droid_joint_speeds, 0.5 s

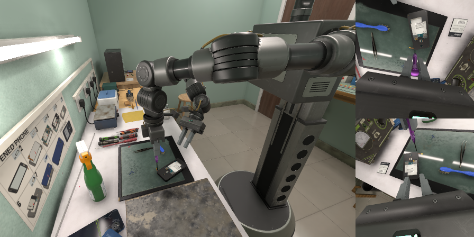R joints 66 13 -99 102 -25 -51 -77, 523 85 81, 55 51 -66, 65 -76 -5, 26. L joints 91 9 -109 56 -75 12 147, 640 163 123, 0 0 -100, -15 99 0, 15. Torso joints 740. Camera 636 651 521, -14 -87 -48, -99 16 0

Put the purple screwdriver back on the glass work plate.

[0.49, -0.02, 0.49, -0.30, -1.25, 0.90, 1.40, 0.76, 0.00, 0.00, 0.00, 0.00, 0.00, 0.00, 0.00, 1.00, 0.000]
